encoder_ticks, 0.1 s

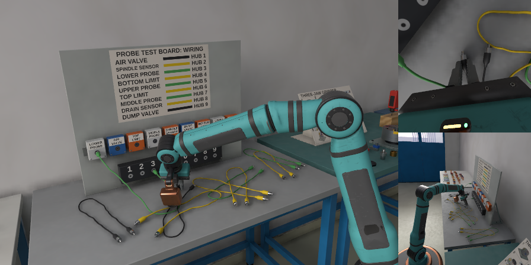R joints -21 12 97 -29 68 -89, 771 172 18, 23 -39 -89, -86 -52 0, 13. Base. Camera 12 948 582, 61 -74 -30, -78 -62 -5
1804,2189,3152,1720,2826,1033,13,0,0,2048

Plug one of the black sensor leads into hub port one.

1798,2182,3138,1724,2844,1019,0,0,0,2048
